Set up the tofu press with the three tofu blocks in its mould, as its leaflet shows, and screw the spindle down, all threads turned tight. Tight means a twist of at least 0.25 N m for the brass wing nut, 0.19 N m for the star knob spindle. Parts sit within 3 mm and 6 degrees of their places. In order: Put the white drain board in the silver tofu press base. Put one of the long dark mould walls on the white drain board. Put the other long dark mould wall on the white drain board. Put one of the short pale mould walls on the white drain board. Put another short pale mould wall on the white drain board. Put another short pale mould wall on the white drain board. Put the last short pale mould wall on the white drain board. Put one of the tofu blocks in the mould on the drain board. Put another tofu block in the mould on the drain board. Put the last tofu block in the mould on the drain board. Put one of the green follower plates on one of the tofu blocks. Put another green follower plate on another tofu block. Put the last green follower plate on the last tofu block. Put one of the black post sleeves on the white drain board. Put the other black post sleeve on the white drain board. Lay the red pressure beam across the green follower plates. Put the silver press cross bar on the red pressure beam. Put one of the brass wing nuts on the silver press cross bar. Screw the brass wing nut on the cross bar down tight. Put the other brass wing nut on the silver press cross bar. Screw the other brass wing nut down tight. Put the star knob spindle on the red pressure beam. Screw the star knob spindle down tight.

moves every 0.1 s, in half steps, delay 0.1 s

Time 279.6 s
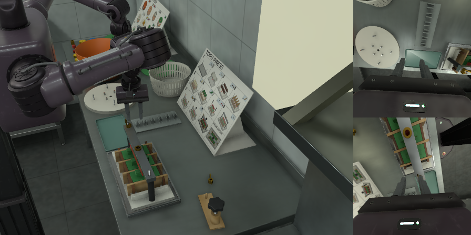C536 R462704534500600500401500488031e481603469 L442697602500600500535500406040e376603623

R602518445e520506437
R599518444500502500500e515504444
R597518445500502500500e510502451
R598518447500504500500
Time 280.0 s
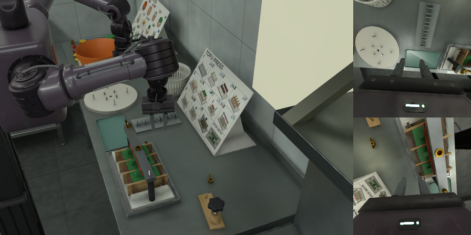C536 R485709522500600500401500490031e484604456 L442697602500600500535500406040e375604623

R598524447
R593534449
R585550451502502499500
R579564457
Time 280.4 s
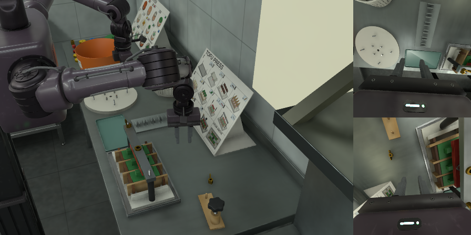C536 R506717511500600500400500492031e486609449 L442697602500600500535500406040e375604624

R576574459499502498500e505560509
R569578460499502498500e503568514
R557574467502502499500e499572512
R545564473502502499500
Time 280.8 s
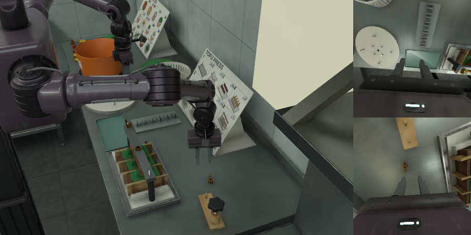C536 R522734503500600500400500493031e486622451 L442697602500600500535500406040e375604624

R527548483
R511530492
R501512497
hold
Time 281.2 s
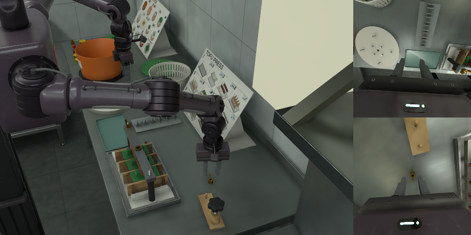C536 R526741501500600500400500493031e485628453 L442697602500600500535500406040e375604624

hold
R498498496
R498500496
R499506498
R497512499
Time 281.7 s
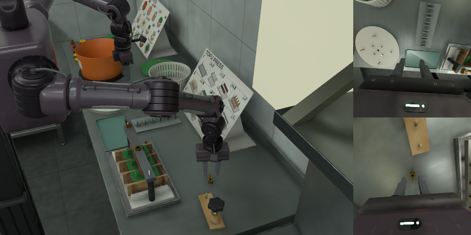C536 R526742501500600501400500494031e485629453 L442697602500600500535500406040e375604624

R495520498
R496526497500502500500
R497528499
R497526499e491536516
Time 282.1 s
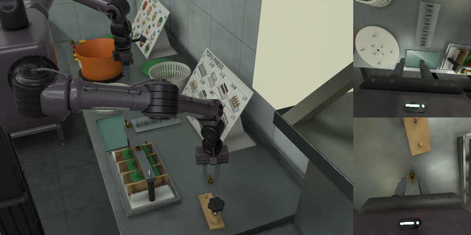C536 R525747501500600500400500494031e484633456 L442697602500600500535500406040e375604624

R498522496
R497514495
hold
R496500497
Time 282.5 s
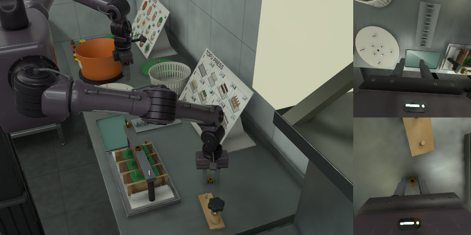C536 R525751501500600500400500494031e483637456 L442697602500600500535500406040e375604624

R498500496500500500476
hold
hold
hold
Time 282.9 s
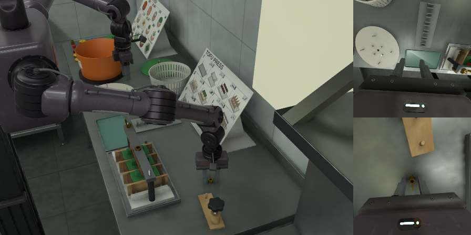C536 R525751501500600500400500494031e483637456 L442697602500600500535500406040e375604624

hold
hold
hold
hold
R496480497
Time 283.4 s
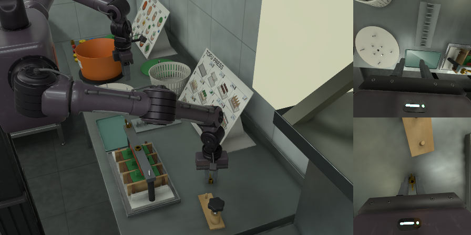C536 R525751501500600500400500494017e483637456 L442697602500600500535500406040e375604624

R494458497
R486436492500498500500
R475422484500496500500
R461410478500494500500
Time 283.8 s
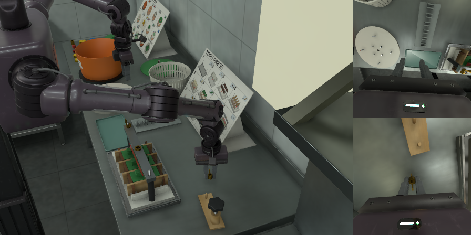C536 R523741500500600500400500493017e486628448 L442697602500600500535500406040e375604624

R451404472500492500500e505434438
R444404469501490502500
R438412465499490503500
R427428462498488501500
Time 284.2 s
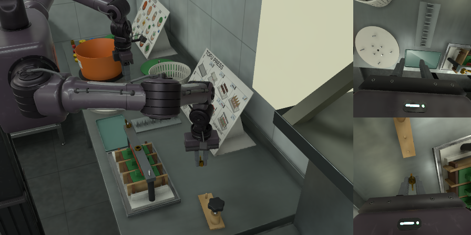C536 R512720495501600501401501487017e485614432 L442697602500600500535500406040e375604624

R415446457498486501500
R405462451499486503500e481478440
R401468447501484502500e476480440
R401472447500484500500
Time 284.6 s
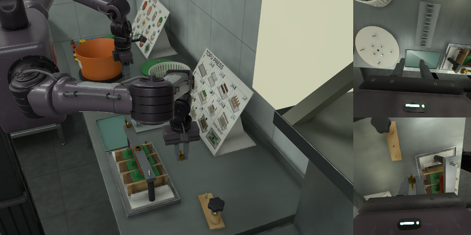C536 R493709485500600500403500476017e480609416 L442697602500600500535500406040e375603624

R404478450498484501500
R423486460498488501500
R447494474500492500500
R472508486
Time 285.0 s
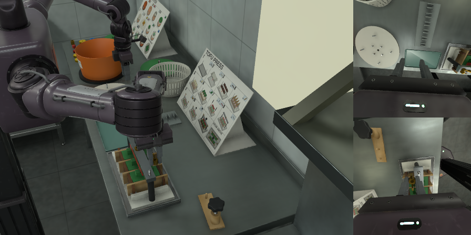C536 R475705476501600500406501467017e475609407 L442696602500600500535500406040e376603623

R490518494
R499516498
R499512498
R497506499
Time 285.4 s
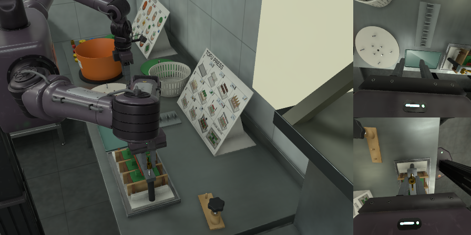C536 R473708475501600500406501466017e476610407 L442697602500600500535500406040e376603623

hold
hold
hold
hold
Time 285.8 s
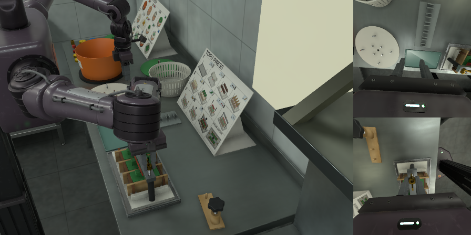C536 R473709475501600500406501466017e476611407 L442697602500600500535500406040e376603623

hold
hold
R498500501
hold
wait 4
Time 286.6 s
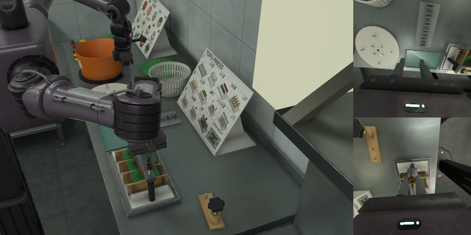C536 R473709475501600500406501466017e476611407 L442697602500600500535500406040e376603623

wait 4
R496500497
R496502497
R496506497
R497508499
R499508498
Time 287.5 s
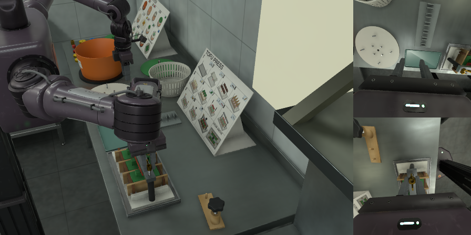C536 R473710475501600500406501466017e476611408 L442697602500600500535500406040e376603623

R499508498
R499508498e503500505
R499508498e504498507
R499508498
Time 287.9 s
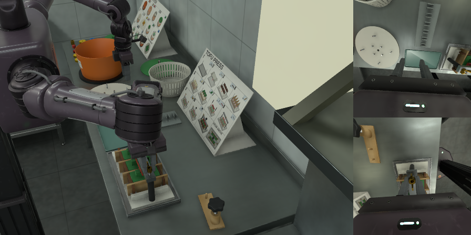C536 R473712475501600500406501466017e477611408 L442697602500600500535500406040e376603623

R497508499
R496508497
R499508498
R499508498
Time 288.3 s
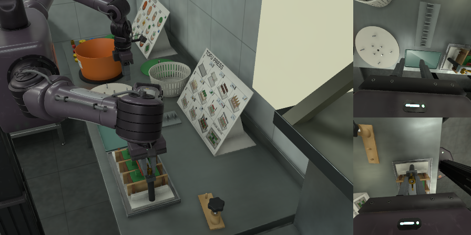C536 R473714475501600500406501466017e477612409 L442697602500600500535500406040e376603623

R497508499
R499498498
hold
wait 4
R496500497500544500500
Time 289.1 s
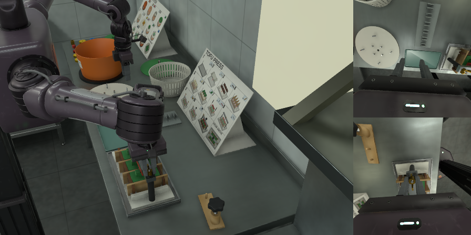C536 R473715475500600500406500466017e477613409 L442697602500600500535500406040e376603623

R496500497500590500500
R496500497500604500500e501512502
R496500497500606500500
R496500497500606500500e500510500
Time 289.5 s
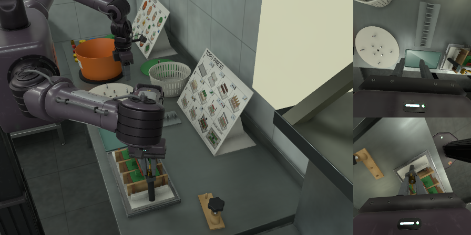C536 R473715475501600500404501528017e477615408 L442697602500600500535500406040e375604624

R496500497500598500533
R496500497500562500500
hold
hold
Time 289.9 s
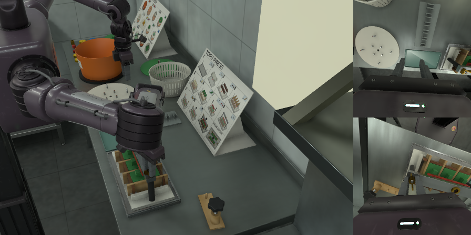C536 R473715475500600500435501576025e477617408 L442697602500600500535500406040e376603624

hold
hold
R498498501
R492494507
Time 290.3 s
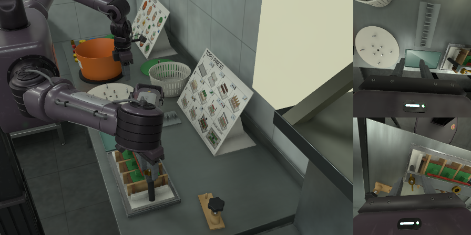C536 R473715475500600500435501576050e477617408 L442697602500600500535500406040e376603623

R482490510500498500500
R467492498500488500500
R454496486500474500500e498496496
R452498499500468500500e508498514
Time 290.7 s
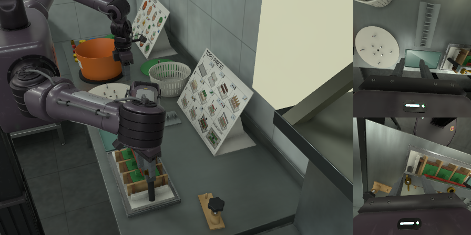C536 R468714476500600499430501571050e477616408 L442697602500600500535500406040e376603623

R460498522501468502500e518498538
R481500536501468502500
R506498540500468500500
R525498530502468499500
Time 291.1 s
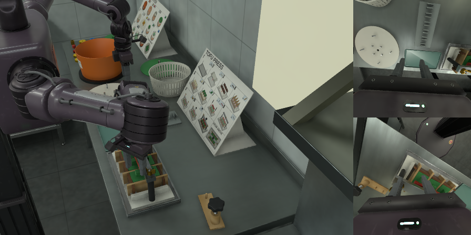C536 R462714480500600499415500552050e481616417 L442697602500600500535500406040e376604623

R539498513502468499500
R538498482500470500500
R528500460500470500500
R513500445502468499500
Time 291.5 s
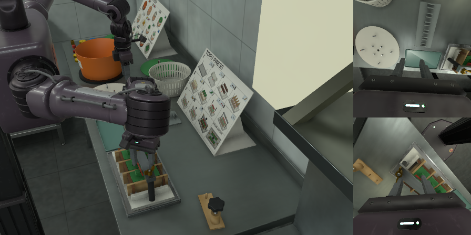C536 R469713481500600500405500530049e479615412 L442697603500600500535500406040e375604624

R492500439500468500500e471494447
R470500448499470498500e479494466
R453500468499470498500
R456500499500468500500
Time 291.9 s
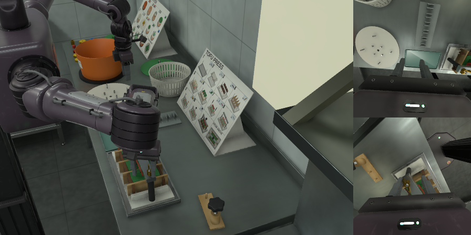C536 R466713471501600501400501506050e474614403 L442696602500600500535500406040e376603624

R465500524498468501500
R481498540498468501500
R498498542500468500500
R523498531501468502500
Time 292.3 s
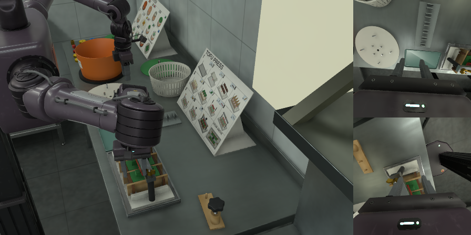C536 R461714475500600500402500482050e479614412 L442697602500600500535500406040e376603623

R543498508501468502500
R546498480502470499500
R538500457502470499500e475490454
R521500446502468499500
